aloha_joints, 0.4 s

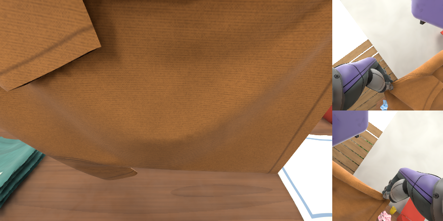R joints 162 52 -42 130 -92 114 -113, 364 -171 426, 52 4 -85, 85 7 53, 0, tips 16 44 124, 22 51 126, 7 52 126, -12 47 122. L joints 162 55 -43 130 89 -112 65, 365 180 426, 53 -4 -85, -85 8 -53, 0, tips 17 -39 126, 22 -52 126, 8 -54 127, -12 -47 122. Torso joints 251. Base. Head 0 35. Camera 219 0 369, 81 0 -58, 0 -100 0
[2.829, 0.959, -0.743, 2.264, 1.552, -1.952, 1.133, 0.00, 0.017, -0.039, 0.126, 0.022, -0.052, 0.126, 0.008, -0.054, 0.127, -0.012, -0.047, 0.122, 2.830, 0.916, -0.740, 2.265, -1.601, 1.982, -1.972, 0.00, 0.016, 0.044, 0.124, 0.022, 0.051, 0.126, 0.007, 0.052, 0.126, -0.012, 0.047, 0.122, 0.251, 0.000, 0.000, 0.000, -0.001, 0.618]

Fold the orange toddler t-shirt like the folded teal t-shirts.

[2.818, 1.028, -0.656, 2.277, 1.712, -1.940, 1.098, 0.00, 0.021, -0.083, 0.099, 0.017, -0.024, 0.111, 0.005, -0.038, 0.118, -0.012, -0.047, 0.122, 2.842, 0.917, -0.678, 2.290, -1.451, 1.979, -1.935, 0.00, 0.021, 0.083, 0.100, 0.018, 0.025, 0.113, 0.005, 0.039, 0.118, -0.012, 0.048, 0.122, 0.251, 0.000, 0.000, 0.000, -0.001, 0.618]
